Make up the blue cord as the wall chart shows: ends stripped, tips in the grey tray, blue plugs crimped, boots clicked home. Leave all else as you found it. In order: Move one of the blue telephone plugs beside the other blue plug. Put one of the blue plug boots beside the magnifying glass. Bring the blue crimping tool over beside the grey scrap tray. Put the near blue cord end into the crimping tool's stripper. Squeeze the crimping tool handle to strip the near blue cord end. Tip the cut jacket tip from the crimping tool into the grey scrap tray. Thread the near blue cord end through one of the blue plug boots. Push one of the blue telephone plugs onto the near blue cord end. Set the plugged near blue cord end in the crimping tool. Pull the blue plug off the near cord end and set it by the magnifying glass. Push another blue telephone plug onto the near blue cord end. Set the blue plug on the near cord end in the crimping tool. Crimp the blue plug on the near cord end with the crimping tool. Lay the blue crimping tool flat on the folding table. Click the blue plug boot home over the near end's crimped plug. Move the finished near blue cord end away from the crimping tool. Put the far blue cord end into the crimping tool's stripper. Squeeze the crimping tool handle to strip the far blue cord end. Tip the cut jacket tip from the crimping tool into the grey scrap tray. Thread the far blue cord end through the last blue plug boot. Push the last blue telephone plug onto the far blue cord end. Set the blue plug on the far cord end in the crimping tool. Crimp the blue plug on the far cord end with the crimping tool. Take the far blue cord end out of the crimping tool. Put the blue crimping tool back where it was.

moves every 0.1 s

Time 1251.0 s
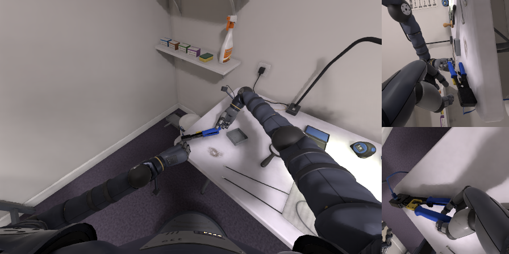C550 R534628362442527423491592539005t517531624i516558626m507545563r490542556l478542551e577582311 L490625331514547587403524503008t515470624i515437625m507457574r490460566l478461560e390612253 E502550

R501500499491504500500
R500501500491503499500t499510497r500501499
R500500500
hold
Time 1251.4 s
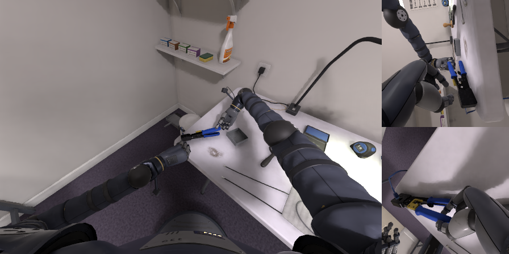C550 R534628362438519423493596529005t518531624i516558626m507545563r490543556l478542551e570578314 L491625331514547587403524503008t515470624i515437625m507457574r490460566l478461560e390612253 E502550

hold
hold
hold
hold
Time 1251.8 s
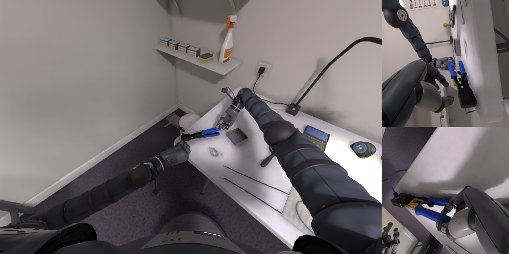C550 R534628362439519423493596529005t518531624i516558626m507545563r490543556l478542551e570579314 L490625331514547587403524503008t515470624i515437625m507457574r490460566l478461560e390612253 E502550

hold
hold
R500500500t498510497
Rt497508498i501491497
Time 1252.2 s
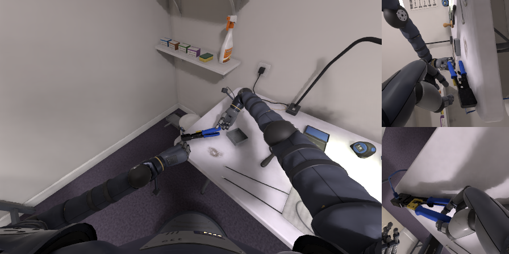C550 R534628362439519423493596529005t517531624i516558626m507545563r490543556l478542551e570579314 L490625331514547587403524503008t515470624i515437625m507457574r490460566l478461560e390612253 E502550

R500500500t497507498i501492497
Rt498506499i501493498m500500501r500499501l501499501
Rt498506499m500500502r500499502
Ri501494498l501499502
Rt498505499m500499502r500500502
Rt499504499i501495498
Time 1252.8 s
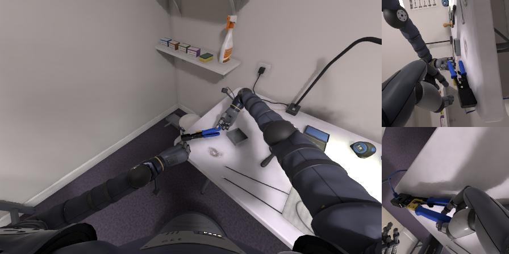C550 R534628362439519423493596529006t516530625i516559626m507544565r490542558l479541553e570578314 L490625331514547587403524503008t515470624i515437625m507457574r490460566l478461560e390612253 E502550

Rt499502500i500498500m499500500r500499500
Rt500499500i500500501m500501499r500500499l500500499
Rt500498500i500501500
Rt500497499i500502499
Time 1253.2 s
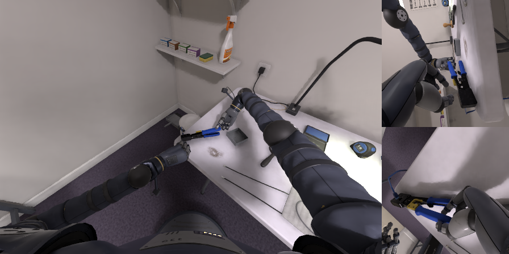C550 R534628362439519423493596529008t516529625i516560626m507545565r490542558l478541552e570578314 L490625331514547587403524503008t515470624i515437625m507457574r490460566l478461560e390612253 E502550

Rt500496500i500504499
Rt499491500i499513499m500500502r500500502l500500502
Rt499494500i499510500m499501504r500500504l500499503
Rt499498500m499499506
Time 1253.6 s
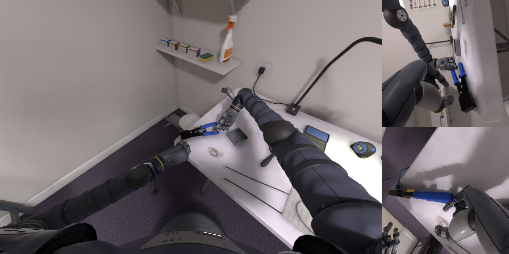C550 R534628362439519423493595529021t516521624i515571625m506545567r490542561l478540555e570578314 L490625331514547587403524503008t515470624i515437625m507457574r490460566l478461560e390612253 E502550

Ri500501500m500499504r499500503l501498503
Rm500500502l501498503
Rm500500502r500500502
Rm500500502r500500502l500500502
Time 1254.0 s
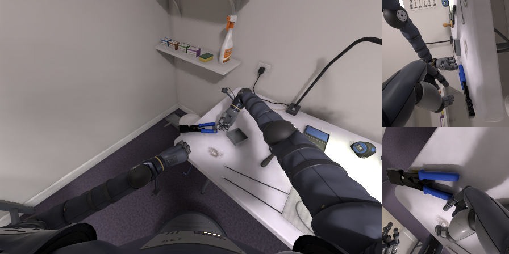C550 R534628362439519423493595529020t515522624i515572625m506544571r490542563l479538558e570578314 L490625331514547587403524503008t515470624i515437625m507457574r490460566l478461560e390612253 E502550

Rm500500502
Rm500500502r500499501
Rr500499501l500501501
Rm500500502
